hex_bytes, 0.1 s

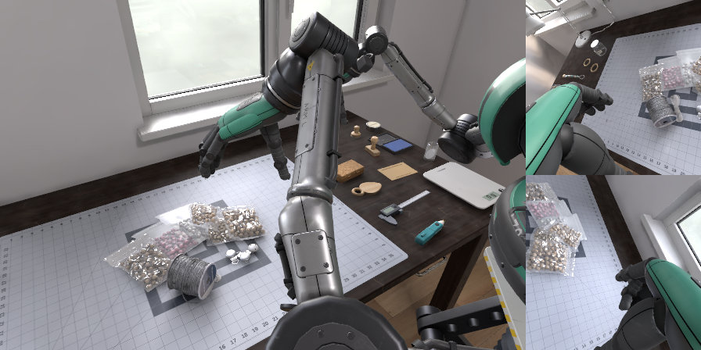R 148 376 818, 0 100 0, -97 0 26, 80, tips 15 -12 123, 18 106 124, 5 60 109, -13 66 115, -26 78 109. L -27 293 452, 0 100 0, 97 0 -26, 96, tips 15 12 123, 21 -106 124, 4 -106 125, -13 -107 122, -28 -104 102. Camera 679, -1 56 83, 100 1 0

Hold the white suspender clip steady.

8008008008008008004128008008008008008007F98027ED7F280D7AC7FD8157A3800800800800800800000800800800800800800800800800800800800800800800
